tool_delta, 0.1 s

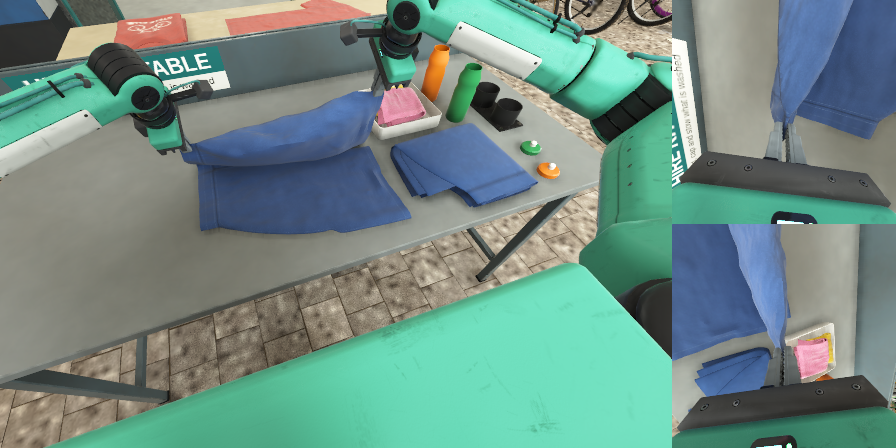R 92 330 597, -13 90 42, -28 -44 85, 3. L -333 402 496, -13 90 41, 27 43 -86, 6. Base. Camera 542, 0 82 58, 100 0 0

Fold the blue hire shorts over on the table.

R500473506496501501503 L499517503504500500501 B500500500
